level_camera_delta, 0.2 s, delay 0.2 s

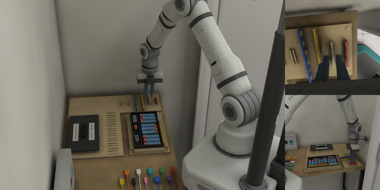R 34 1058 1553, 0 100 0, 100 0 9, 13. Base. Camera 1102, 0 56 83, 100 0 0

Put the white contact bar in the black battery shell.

R501514501500499500503 B500500500
